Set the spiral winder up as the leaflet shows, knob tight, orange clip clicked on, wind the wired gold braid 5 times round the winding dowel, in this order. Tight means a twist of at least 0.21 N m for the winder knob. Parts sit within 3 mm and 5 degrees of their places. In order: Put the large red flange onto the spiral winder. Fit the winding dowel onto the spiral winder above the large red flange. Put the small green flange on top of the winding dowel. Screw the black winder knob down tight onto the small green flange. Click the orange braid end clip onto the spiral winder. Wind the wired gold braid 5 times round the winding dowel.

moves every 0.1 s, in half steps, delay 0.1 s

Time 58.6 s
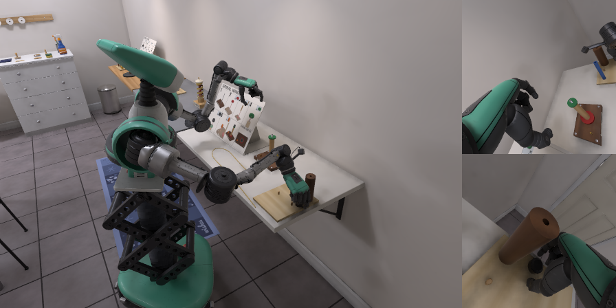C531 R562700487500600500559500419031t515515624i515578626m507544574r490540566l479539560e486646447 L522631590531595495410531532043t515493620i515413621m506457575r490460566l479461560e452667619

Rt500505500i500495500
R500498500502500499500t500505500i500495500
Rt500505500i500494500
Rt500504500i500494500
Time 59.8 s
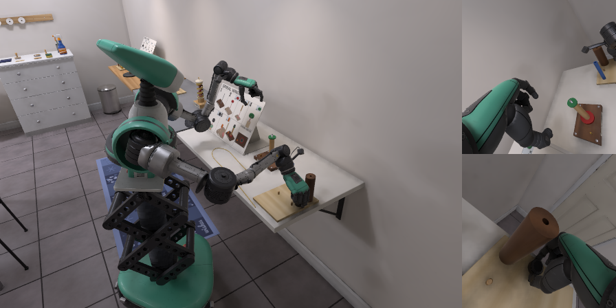C531 R562700487501600500559500419016t515524624i516565625m507544572r490540565l479539558e486646447 L522631589531595495410531532043t515493620i515413621m506457575r490460566l479461560e452667619

R500480500i502486496m500500497r500500497l501500497
R499460503m500500497
R497440509m500500497r500500497e509472499
R496426515m500500497r500500497l500500498
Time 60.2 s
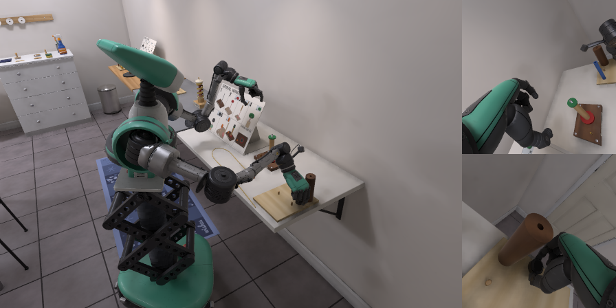C531 R562695487501600500559500419015t515525624i516566625m507544569r490540561l479539555e487643446 L522631589531595495410531532043t515493620i515413621m506457575r490460566l479461560e452667619

R495408521
R491400526m500500497r500501497l500500498
R490398538
R486408551498498501500m500500497l500501498e517458535
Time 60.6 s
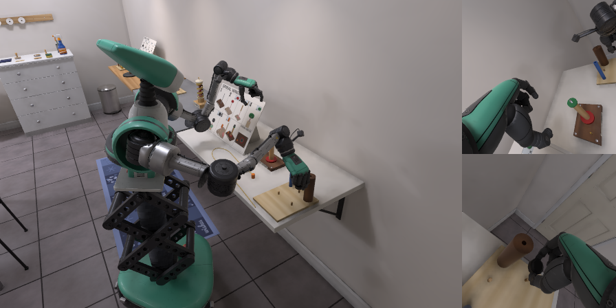C531 R561676492501600500559499420015t515525624i516566625m507544565r490540558l479539553e489636449 L522631589531595495410531532043t515493620i515413621m506457575r490460566l479461560e452667619

R483430560498486501500
R484452565500474500500m500501498r499501499
R481474571501466502500
R479484578501464502500r500501499l500501499
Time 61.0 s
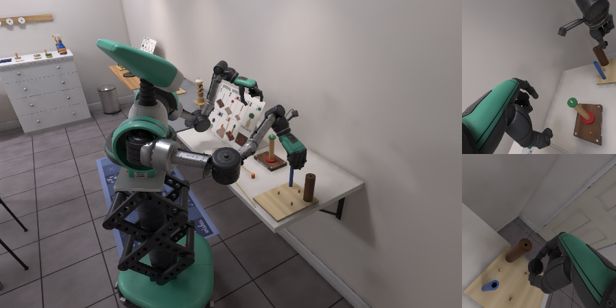C531 R558662505501600500569499428015t515525624i516566625m507544563r490541557l479540551e492630455 L522632590531595495410531532043t515493620i515413621m506457575r490460566l479461560e452667619

R478492584500462500500
R478494588500462500500r500502499e506494533
R477498589500462500500e505492535
R477498589500462500500e503494537
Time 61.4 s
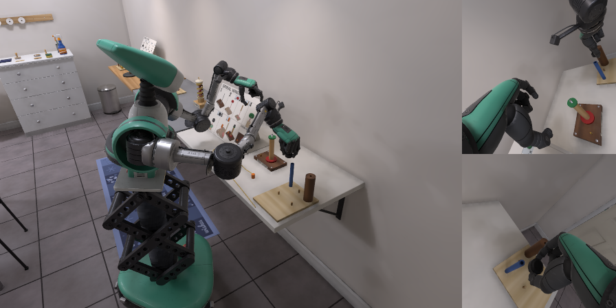C531 R553661523500600499586500449015t515525624i516566625m507545562r490542556l478541551e493629462 L522632590531595495410531532043t515493620i515413621m506457575r490460566l479461560e452667619

R477496589500462500500e503496539
R477498586500464500500e501498540
R478498588502464499500e500498542
R478496588502464499500e498496543
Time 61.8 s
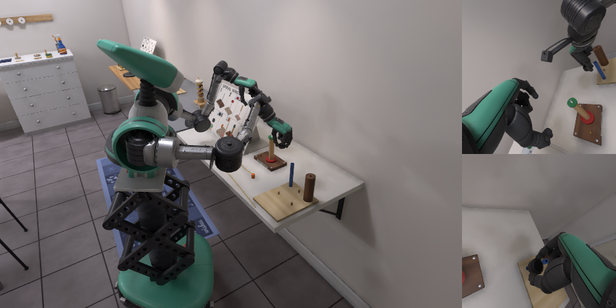C531 R549661541500600499597500474015t515525624i516566625m507545562r490543556l478541551e494629471 L522632590531595495410531532043t515493620i515413621m506457575r490460566l479461560e452667619

R476496585500464500500e496498544
R479498578500468500500e495496542
R483498563503476501500e495496535
R487498548503486501500e496496529
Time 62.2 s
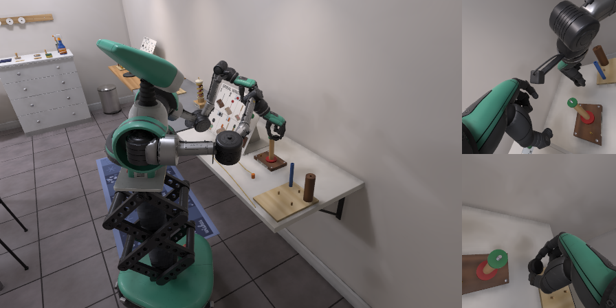C531 R545660559500600499600500498015t515525624i516566625m507545562r490543556l478541551e493628480 L522631590531595495410531532043t515493620i515413621m506457575r490460566l479461560e452667619

R489498537502494499500
R492498530
R495498518
R497500507
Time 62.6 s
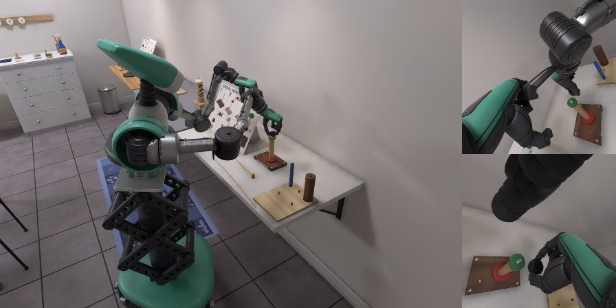C531 R543660566501600500600499502015t515525624i516566625m507545562r490543556l478541551e492627485 L522632590531595495410531532043t515493620i515413621m506457575r490460566l479461560e452667619

hold
hold
R501502512e498486511
R501504526e495476525
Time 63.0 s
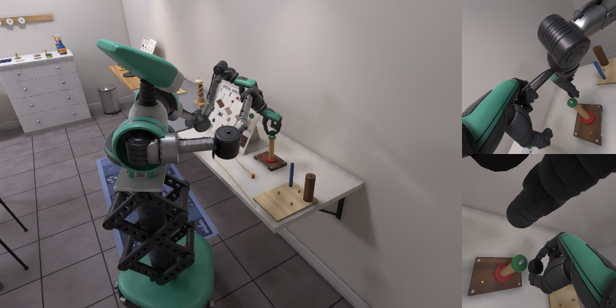C531 R543661567501600500600499502015t515525624i516566625m507545562r490543556l478541551e492626486 L522631589531595495410531532043t515493620i515413621m506457575r490460566l479461560e452667619

R502502530e493476529
R501502526t502514497l500501500e494484526
R501500516
hold
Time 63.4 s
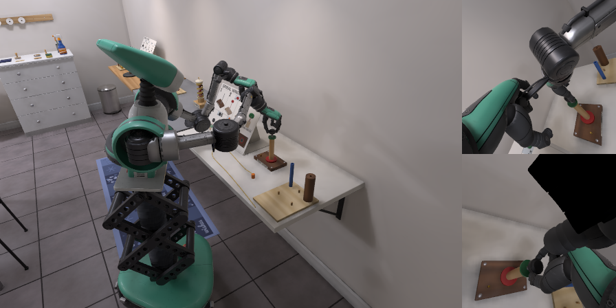C531 R543661573501600500600499502016t516525624i516566625m507545562r490543556l478542551e491623491 L522632590531595495410531532043t515493620i515413621m506457575r490460566l479461560e452667619

hold
hold
hold
hold
R500504500
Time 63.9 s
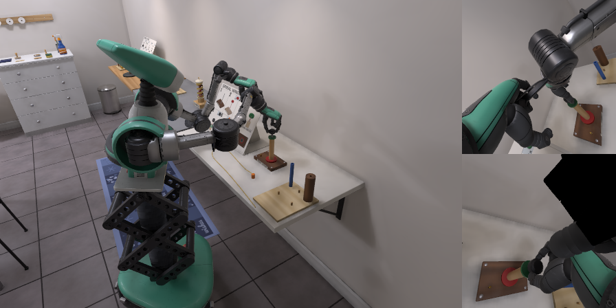C531 R543661573501600500600499502016t516525624i516566625m507545562r490543556l478542551e491623491 L522631590531595495410531532043t515493620i515413621m506457575r490460566l479461560e452667619

R500508500e501494497
R499512498e502490499
R499510498e502490499
R500510500
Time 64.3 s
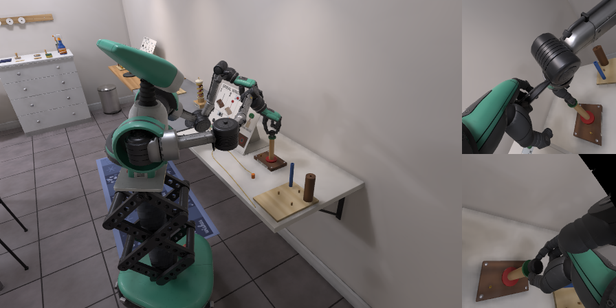C531 R544663573501600500600499502016t516525624i516566625m507545562r490543556l478542551e491621490 L522631590531595495410531532043t515493620i515413621m506457575r490460566l479461560e452667619

R500510500
hold
R500500500
hold
hold
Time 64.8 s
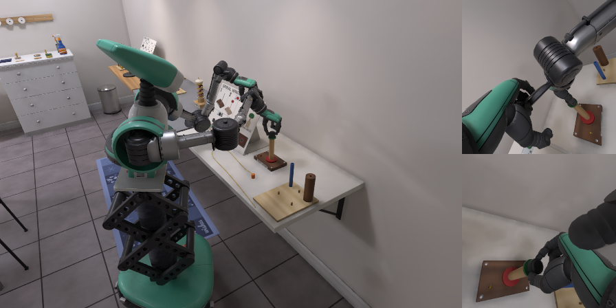C531 R544664573501600500600499502016t516525624i516566625m507545562r490543556l478542551e491622490 L522631589531595495410531532043t515493620i515413621m506457575r490460566l479461560e452667619

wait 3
Ri501486496
R498500501499500498500t500507499i500493499
R498502501499498496500t500499500i501500500
R493504500499498488500i501501500
R490506500502500482500t501498500i501501500
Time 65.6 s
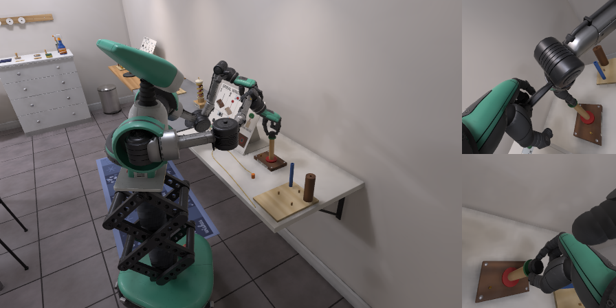C531 R543665573505600500600495503018t516524624i516568626m507545562r490543556l478542551e491622490 L522631590531595495410531532043t515493620i515413621m506457575r490460566l479461560e452667619

R486506500502500479500t500498500i500501500
R487506499501500480500t500496500i500502500
R486506500500500478500t500491500i500508499m500499505r500499502l500499501
R486506497501500480500t499491500i499511499m500498507r500498506l501498505
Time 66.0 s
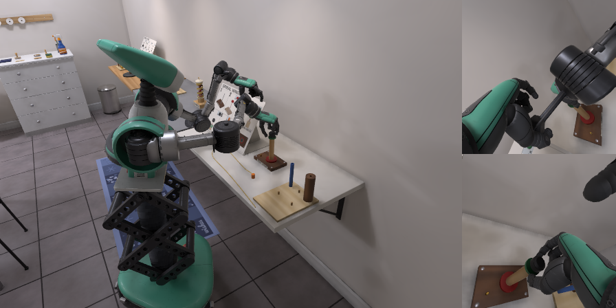C531 R542666573520598500598480503025t516520624i516574626m507545563r490543556l478542551e492623487 L522632590531595494410531532043t515493620i515413621m506457575r490460566l479461560e452667619

R481504486501500487500i499510499m500498508r500498504l500498504
R477502477t499497500i499507499m499500506r500497504l501498506
R472500481i499500500m499501505r500498504l500500503
R470498492i500496500l500500503e502494492
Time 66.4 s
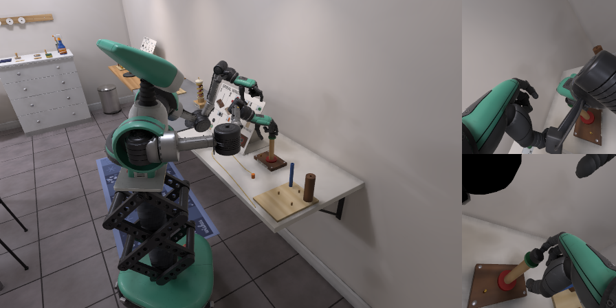C531 R537667569526597500597474502038t515513624i515588625m506543572r490539562l478539557e493623483 L522632589531595494410531532043t515493620i515413621m506457575r490460566l479461560e452667619

R470498502i501493500m500500502l500500502e499492503
R471498510i502490500r500500502
R473498521i503488501l501500501
R477498530i504486501r500501501l501500501
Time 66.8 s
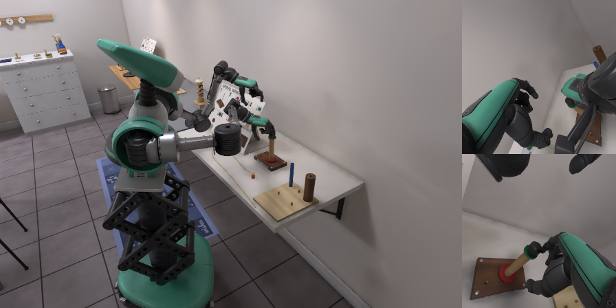C531 R533667568526597499597474500038t515513624i512588624m506543574r490539565l478539559e492623483 L522631589531595495410531532043t515493620i515413621m506457575r490460566l479461560e452667619

R482498541i504485501r500501501
R493500549i505488500
R508502553i504493500
R527506532i502502500
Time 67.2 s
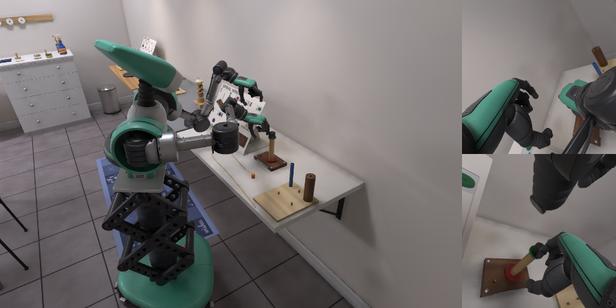C531 R532666576526597500597474501030t515513624i517572625m506543574r490540566l479539560e491623489 L522631589531595495410531532043t515493620i515413621m506457575r490460566l479461560e452667619

R529500504i499506500
R523496484i498507500
R517496476
R514498471i497507500
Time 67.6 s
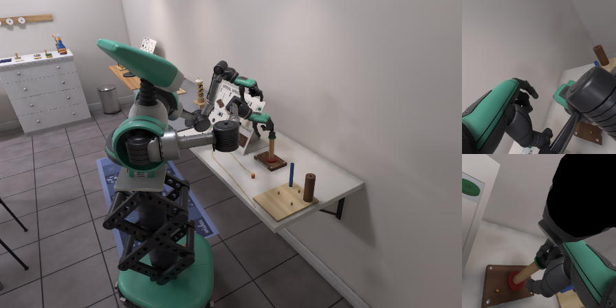C531 R536667576525597501597475504031t515513624i518575625m506543574r490540566l479539560e491623489 L522631590531595495410531532043t515493620i515413621m506457575r490460566l479461560e452667619

R509498464i496508500
R505498458i494509500
R499498457i493508500e506492474
R495498457i491506500
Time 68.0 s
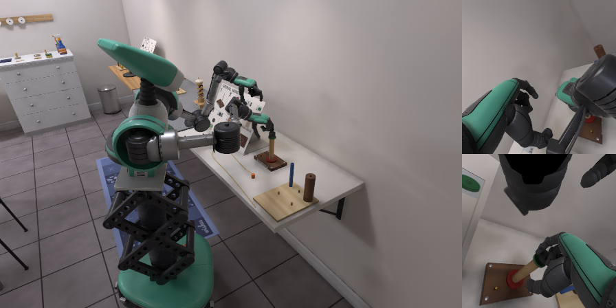C531 R535667575525597502597475507036t515513624i522585626m506543574r490540566l479539560e492623485 L522632591531595494410531531043t515493620i515413621m506457575r490460566l479461560e452667620

R491496462i489500499
R481496476i487488500
R469496504i495480500
R475498524i500482500
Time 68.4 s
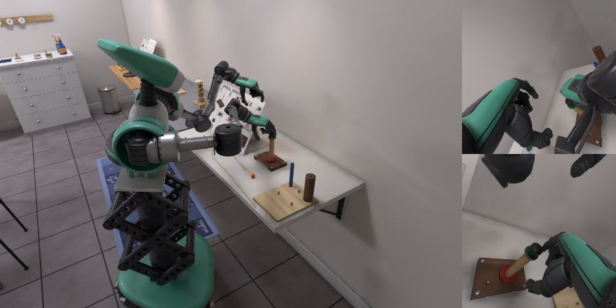C531 R533666568525597500597475502040t515513624i511592625m506543574r490540566l479539560e492623483 L523631588531595495411531532043t515493620i515413621m506457575r490460566l479461560e452667619

R485500537i500481500
R490500546i501482500
R499502552i502482499
R508502553i502482499
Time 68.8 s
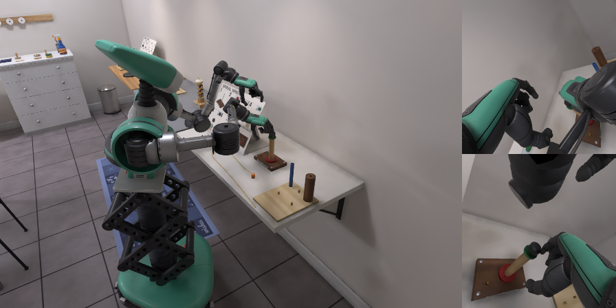C531 R534666570526597499597474497037t515513624i512587625m506543574r490540566l479539560e491623487 L522631587531595495411531532043t515493620i515413621m506457575r490460566l479461560e452667619

R511502541i503482499
R505500521i503477499
R502498489i503478498
R502496472i502485498
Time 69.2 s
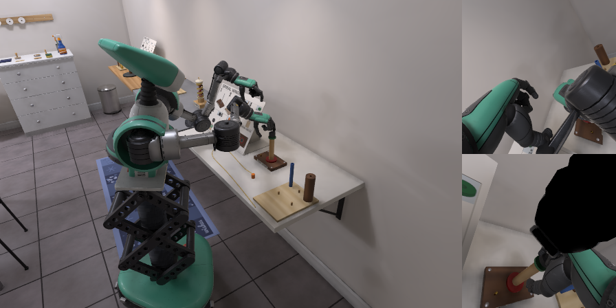C531 R537667577526597500597474503032t515513624i515577625m506543574r490540566l479539560e491623489 L522632591531595494410531531043t515493620i515413621m506457575r490460566l479461560e452667620

R501500466e508494473
R495500462i498490498
R487500460i497490498
R484500460i495488498
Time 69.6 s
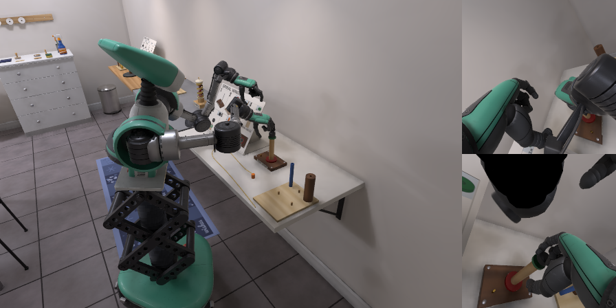C531 R536667575526597502596474506035t515513624i522582626m506543574r490540566l479539560e492623485 L522632591531595494410531531043t515493620i515413621m506457575r490460566l479461560e452667620

R488498462i492485498
Ri490481498
Ri489477498
Ri488475497
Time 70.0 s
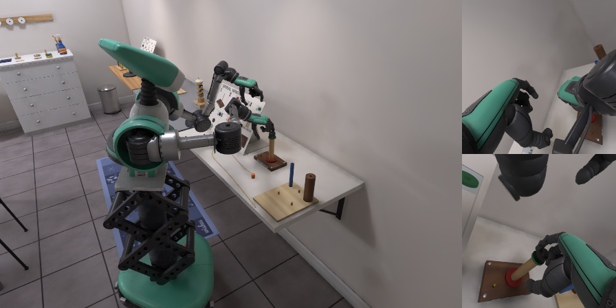C531 R535667574525597502596475508038t515513624i525589626m506543574r490540566l479539560e493623484 L523632591531595494410531532043t515493620i515413621m506457575r490460566l479461560e452667619

Ri488473496
Ri488471496
Ri488470495
Ri488468495
R494498467i488468494
R485498471i489467494
R479498476i489467493
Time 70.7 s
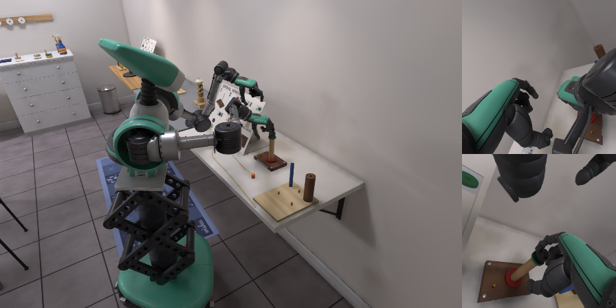C531 R534667574525597502596475508036t515513624i525583626m506543574r490540566l479539560e493623484 L523632591531595494410531532043t515493620i515413621m506457575r490460566l479461560e452667619

R485500481i490473493
R491500511i496506501
R499502530i497521505
R507500531i498523505
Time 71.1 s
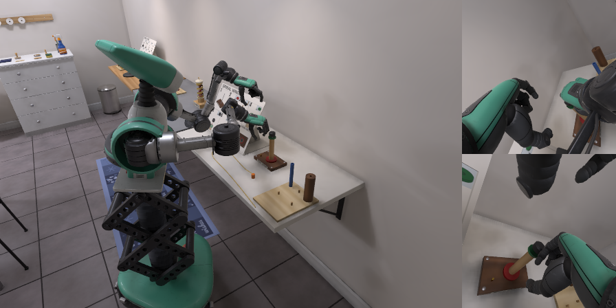C531 R531667572525597500597475503023t515513624i516560622m506543574r490540566l479539560e492623487 L522631588531595495411531532043t515493620i515413621m506457575r490460566l479461560e452667619

R518498522i500516502
R527498503i500511501
R529500490i500509500
R527500479i499508500e505494482
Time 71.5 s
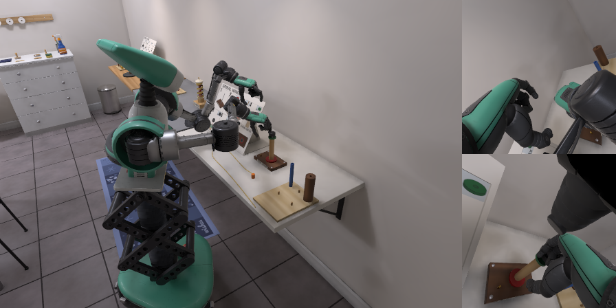C531 R534667577525597500597475503032t515513624i516576625m506543574r490540566l479539560e491624490 L522631590531595494410531532043t515493620i515413621m506457575r490460566l479461560e452667619

R521500471i498509500
R512498465i497509500
R503498462i495504499
R490498471i497497499
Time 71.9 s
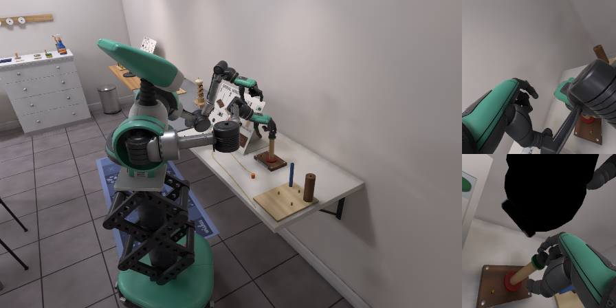C531 R538667573525597500597475503038t515513624i517589625m506543574r490540566l479539560e492623485 L522632590531595494410531532043t515493620i515413621m506457575r490460566l479461560e452667619

R477498482i497493500
R474498494i499491500
R475498505i500489500
R476500514i502487501
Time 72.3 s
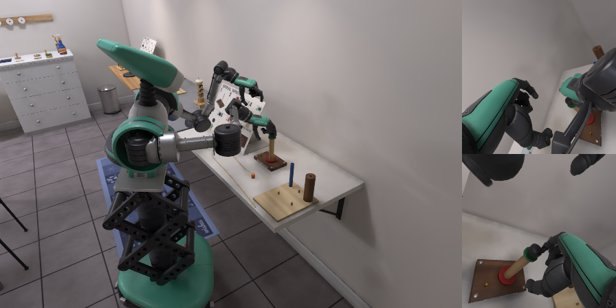C531 R535667569526597500597474502039t515513624i512590624m506543574r490540566l479539560e493623482 L522632589531595494410531532043t515493620i515413621m506457575r490460566l479461560e452667619

R475500524i503486501
R478498535i503484500
R483500546i504482500
R495500552i504483499
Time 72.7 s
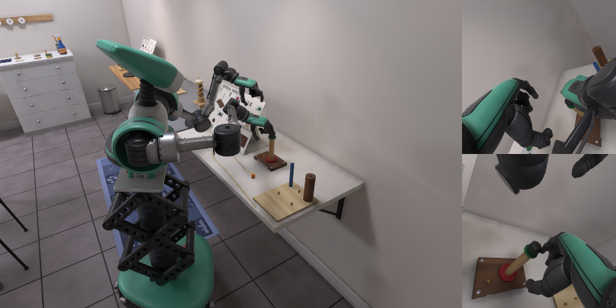C531 R533666569526597499597474498036t515513624i512584625m506543574r490540566l479539560e492623486 L522631588531595495411531532043t515493620i515413621m506457575r490460566l479461560e452667619

R509502555i504487499e492494527
R516504552
R503506515498500501500t500501500i504495500 B500500500
R497508517i504499501
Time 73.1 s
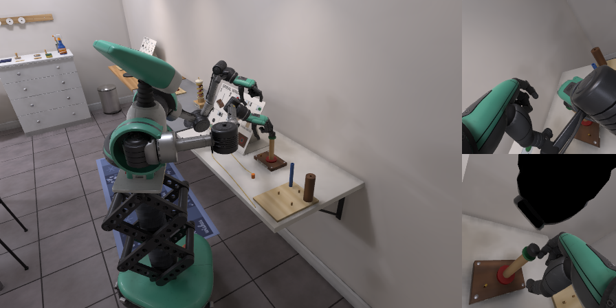C531 R535665569526596497596473494028t515513624i514570624m506543574r490540566l479539560e491623488 L521630587531595495411531532043t515493620i515413621m506457575r490460566l479461560e452667619

Ri503502501
R501504516i503506502
Ri503513503
Ri501517503
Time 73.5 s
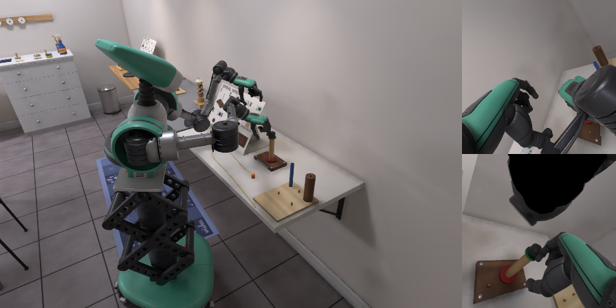C531 R533666571526596497596474494024t515514624i517563623m506543574r490540566l479539560e491623489 L521631589531595495410531532043t515493620i515413621m506457575r490460566l479461560e452667619

Ri500521502
Ri500523502
Ri500526502
Ri499529501
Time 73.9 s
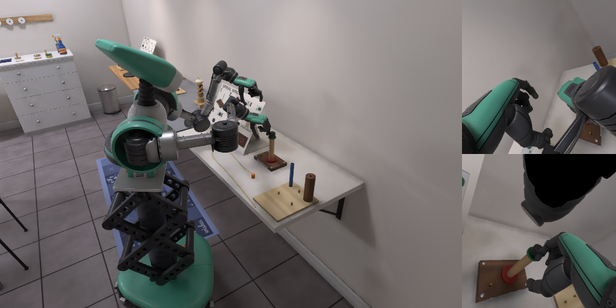C531 R533666572526597497596474496025t515514624i518565624m506543574r490540566l479539560e491623488 L522631589531595494411531532043t515493620i515413621m506457575r490460566l479461560e452667619

Ri499531500
Ri499533500
Ri498535499
Ri497537498
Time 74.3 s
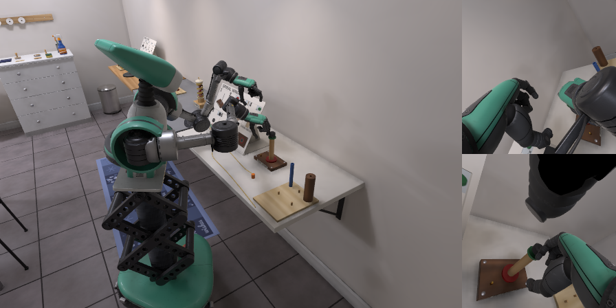C531 R532666572526597497597474496026t515514624i518568624m506543574r490540566l479539560e491623488 L521631589531595494411531532043t515493620i515413621m506457575r490460566l479461560e452667619

Ri497538497
Ri496540496
Ri495541496
Ri495541495
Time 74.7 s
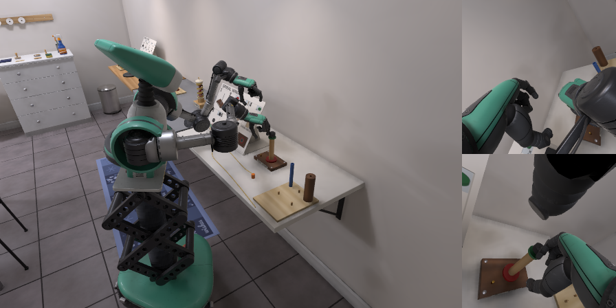C531 R532666572526597497597474497028t515514624i517570624m506543574r490540566l479539560e491623488 L521631589531595494411531532043t515493620i515413621m506457575r490460566l479461560e452667619

Ri495541495
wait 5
R526502489i496540495
hold
Ri497541495
Rt500503500i496538496
R516502484t500502500 L500500507e492496513
R501502477502504499500i496538496 L489496522e478490532
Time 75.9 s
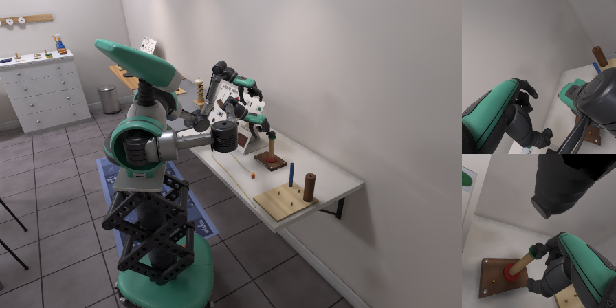C531 R531666572525597498597474497027t515515624i516571625m506543574r490540566l479539560e491623488 L521631589531595494411531532043t515493620i515413621m506457575r490460566l479461560e452667620

R501502470503494501500 L475490537e462482551
R509498472502480503500i499529495 L463486548e447476561
R513498474499470506500i502505499 L454482556e439474559
R515496473499466506500i503478504 L448480558e444480549
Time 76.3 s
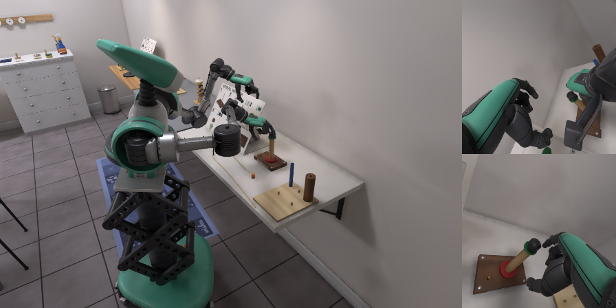C531 R532667566524597501597476504045t515516624i512608621m506543574r490540566l479539560e493623477 L516629597531595494411531532043t515493620i515413621m506457575r490460566l479461560e442662631

R518494473499466506500i503472504 L454482549e449482538
R522496475499468506500i502476502 L468488534e462486526
R526496482499468506500i501488500 L483492521
R529500485497466507500 L492498510
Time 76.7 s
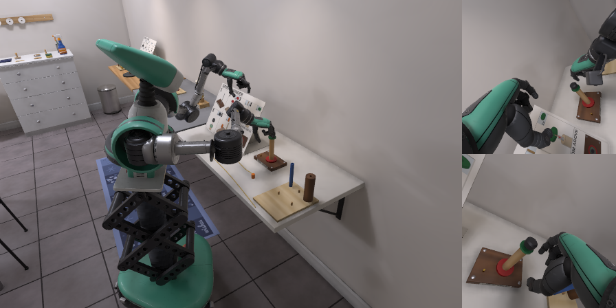C531 R535666562520598505594479528031t515516624i515580625m506543574r490540566l479539560e493622465 L507626607531595494411531532044t515493620i515413621m506457575r490460566l479461560e434660637

R529500490497466507500
R528498495497468507500
R527498501496468505500
R527498503496466505500
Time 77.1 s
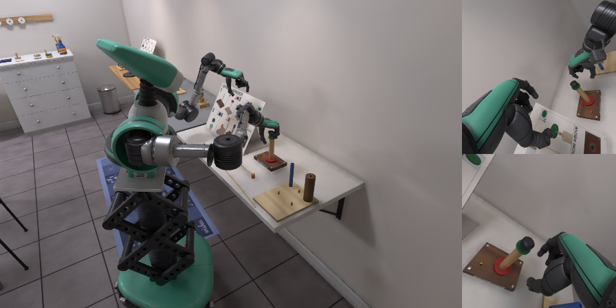C531 R541666560514599507585485550029t515516624i515577625m506543574r490540566l479539560e493623461 L507626608531595494411531532043t515493620i515413621m506457575r490460566l479461560e434660637

R525498507496466505500
R522498511496468505500
R519496516498468504500
R514498517497466502500
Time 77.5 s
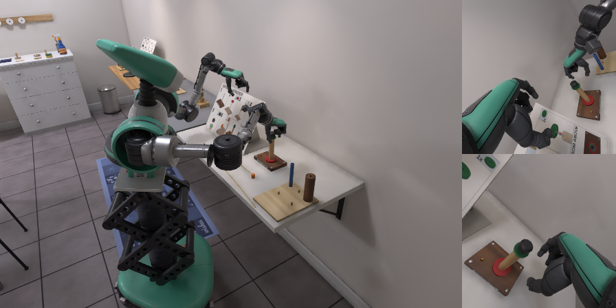C531 R546665562508599507571489569029t515516624i515577625m506543574r490540566l479539560e493623463 L507626608531595494410531532043t515493620i515413621m506457575r490460566l479461560e434660637

R511498519495466503500
R506498520495466503500e501498533
R502498520495466503500
R498498518494468502500
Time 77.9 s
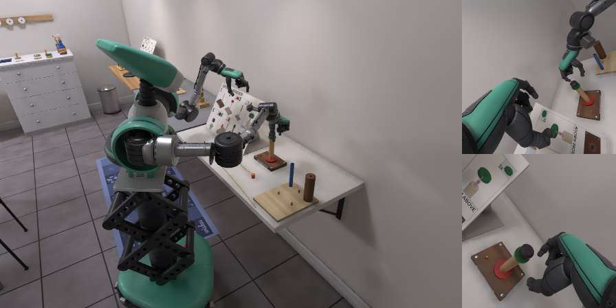C531 R548665566504600506552493585029t515516624i515577625m506543574r490540566l479539560e494624469 L507626608531595494410531532043t515493620i515413621m506457575r490460566l479461560e434660637

R494500516494468502500
R493498515494466502500
R490500514494466502500
R486504512494468502500
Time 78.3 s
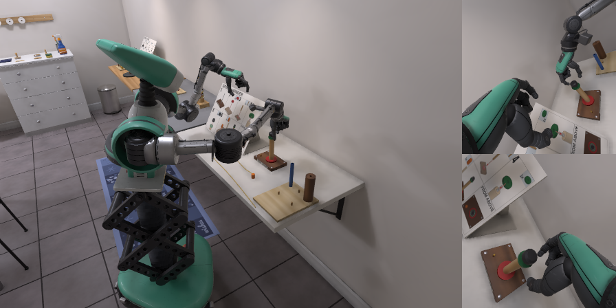C531 R547664569501600502531498595029t515516624i515577625m506543574r490540566l479539560e493625478 L507626608531595494410531532043t515493620i515413621m506457575r490460566l479461560e434660637

R490506507496476501500
R495502503498488501500
hold
hold
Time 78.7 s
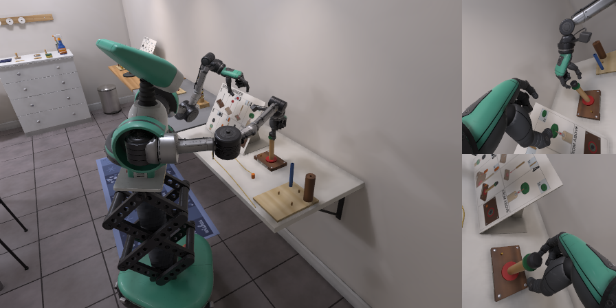C531 R545665571500600500517500599029t515516624i515577625m506543574r490540566l479539560e492625481 L507626608531595494410531532043t515493620i515413621m506457575r490460566l479461560e434660637

hold
R495498506
R489496512500498500500i500498500
R491496511t500503500i500496500
Ri500496500
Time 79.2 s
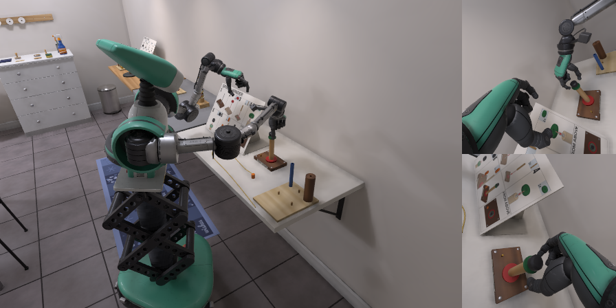C531 R544665572500600500516500599029t515516624i515577625m506543574r490540566l479539560e492625482 L507626608531595494410531532043t515493620i515413621m506457575r490460566l479461560e434660637

Rt500504500i500496500
Rt500504500i500496500
Rt500504500i500496500
Rt500504500i500496500
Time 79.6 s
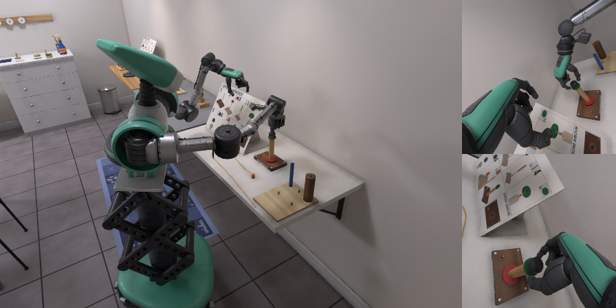C531 R544665573500600500516500599022t515521624i515572625m506543574r490540566l479539560e492625482 L507626608531595494411531532043t515493620i515413621m506457575r490460566l479461560e434660637

Rt500504500i500496500
Rt500504500i500496500
Rt500504500i500496500
Rt500501500i499500500
Rt501511497i501490497m500500499r500500499l500500499
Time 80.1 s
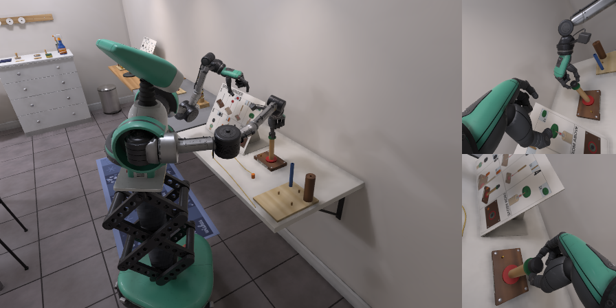C531 R544665573500600500516500599015t515526624i515568625m506543574r490540565l479539559e492625482 L507626608531595494411531532043t515493620i515413621m506457575r490460566l479461560e434660637

Rt502521494i503480494m500500497r500500497l500500497
Rt502528490i504473490
Rm500500497r500500497
Rt503527491i504473490m500500497r500500497l501501498
Rm500500497l501501498
Rm500500497r500500497l501501498
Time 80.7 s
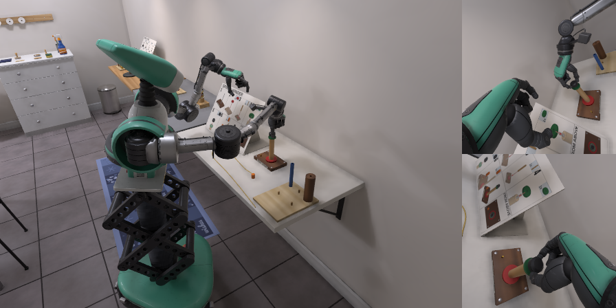C531 R544665573500600500516500599013t514527624i515567625m506543569r490540561l479540555e492625482 L507626608531595494410531532043t515493620i515413621m506457575r490460566l479461560e434660637

Rm500500497r500500497l500500498
R497498499500502500500
R497498499500514500500t504527490m500500497r500501497l500500498
R498498501502528499500
